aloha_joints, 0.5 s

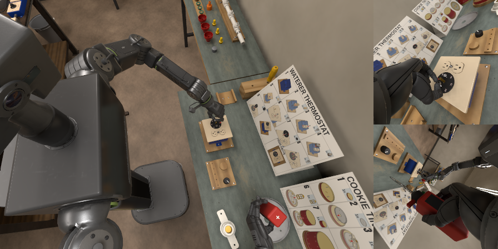R joints 52 73 -80 97 -7 46 -14, 494 -229 292, 79 56 -26, -58 82 0, 35, tips 20 11 104, 17 61 106, 2 58 106, -10 56 102, -24 83 88. L joints 26 54 -61 104 43 -34 16, 457 178 110, 2 -9 -100, -81 58 -7, 0, tips 14 -29 91, 16 -45 92, 6 -37 57, -8 -35 51, -17 -33 47. Torso joints 940. Base. Camera 286 -184 953, 3 40 -92, 98 -20 -6
[0.461, 0.940, -1.056, 1.818, 0.744, -0.590, 0.287, 0.00, 0.014, -0.029, 0.091, 0.016, -0.045, 0.092, 0.006, -0.037, 0.057, -0.008, -0.035, 0.051, -0.017, -0.033, 0.047, 0.902, 1.272, -1.397, 1.695, -0.124, 0.800, -0.252, 0.44, 0.020, 0.011, 0.104, 0.017, 0.061, 0.106, 0.002, 0.058, 0.106, -0.010, 0.056, 0.102, -0.024, 0.083, 0.088, 0.940, 0.000, 0.000, 0.000]

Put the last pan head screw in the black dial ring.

[0.458, 0.933, -1.060, 1.801, 0.749, -0.575, 0.278, 0.00, 0.015, -0.032, 0.089, 0.016, -0.042, 0.091, 0.006, -0.037, 0.057, -0.008, -0.034, 0.051, -0.017, -0.033, 0.047, 0.903, 1.274, -1.397, 1.697, -0.125, 0.799, -0.250, 0.25, 0.015, 0.038, 0.098, 0.017, 0.049, 0.104, 0.003, 0.048, 0.103, -0.011, 0.052, 0.101, -0.024, 0.083, 0.088, 0.940, 0.000, 0.000, 0.000]
